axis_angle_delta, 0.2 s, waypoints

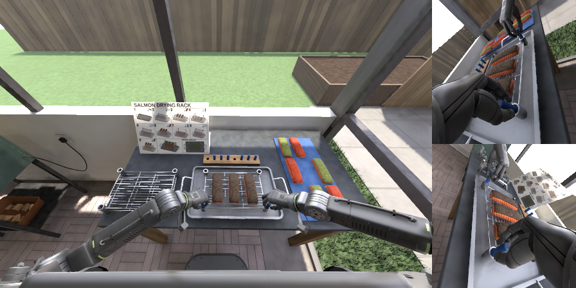R 337 -226 68, 4 6 -100, 58 81 7, 13, tips 12 27 104, 20 51 105, 5 54 105, -8 36 47, -18 35 43. L 341 56 68, 5 -6 -100, -56 82 -8, 13, tips 13 -24 105, 20 -48 105, 4 -52 106, -9 -36 47, -18 -35 43. Base. Head 0 49. Camera 130 -1 701, 66 0 -75, 0 -100 0

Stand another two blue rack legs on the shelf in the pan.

right position: 0.0 0.0 0.0; rotation: 0.06 -0.17 -0.98 0.8; gripper: 1.7; thumb: 0.0 -0.2 0.0; index: 0.0 0.1 0.0; middle: 0.0 0.0 0.0; ring: 0.0 0.0 0.3; little: 0.0 -0.1 0.3
left rotation: 0.20 -0.02 0.98 0.9; gripper: 1.5; thumb: 0.0 -0.1 0.0; index: 0.0 -0.4 0.0; middle: 0.0 0.0 0.0; ring: 0.0 0.1 0.3; little: 0.0 0.2 0.4
base: 0.0 0.1 -0.1
